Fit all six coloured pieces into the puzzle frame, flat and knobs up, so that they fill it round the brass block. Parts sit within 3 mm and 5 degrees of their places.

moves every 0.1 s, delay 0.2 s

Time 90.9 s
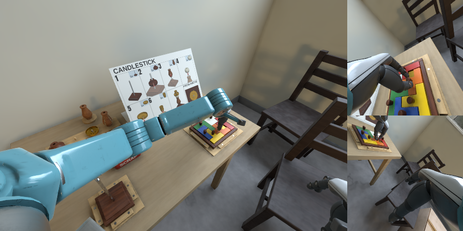C542 R588600272500600500545500589096t515488623i521606624m504606625e596604204 L555619359503600500451502413006t515470624i516441626m507455563e474583312 E530542

L488468488500500501500i500498500m500500504e489493509
L483465483500500502500t500505500i500494500m499500503
L481465480499500502500t500502500i500498500m499500502
L482469482499500502500t500507500i500493500
L485474485t500511500i500490500m500500502
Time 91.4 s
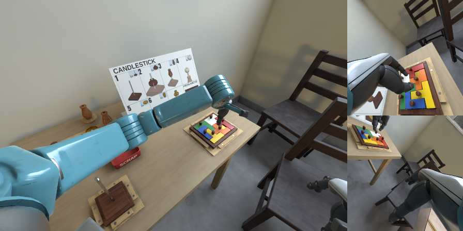C542 R588600272500600500545500589096t515488623i521606624m504606625e596604204 L550604354502600501451502413014t515474624i515432626m507457569e470580315 E530542

L489482489m500500502
L493488492m500499504
Lm500499503
L499498499
L500500500500500501500
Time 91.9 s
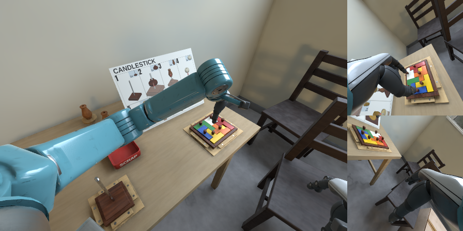C542 R588600272500600500545500589096t515488623i521606624m504606625e596604204 L543592346501600500451500413031t515486624i515421626m506457572e466578317 E530542

L500500500
hold
hold
hold
hold
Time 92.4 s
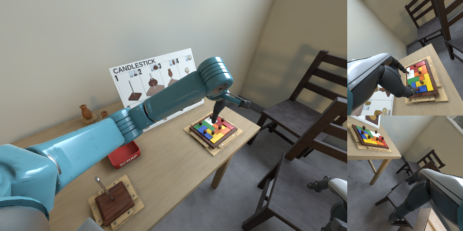C542 R588600272500600500545500589096t515488623i521606624m504606625e596604204 L543591346500600500451500413033t515487624i515420626m506456574e466577317 E530542

hold
hold
hold
hold
hold
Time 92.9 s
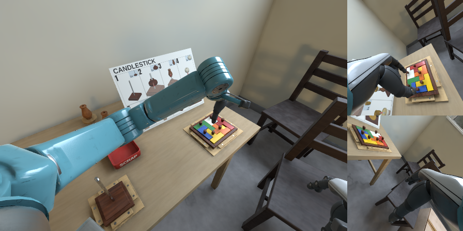C542 R588600272500600500545500589096t515488623i521606624m504606625e596604204 L543591346500600500451500413033t515487624i515420626m506456574e466577317 E530542

done
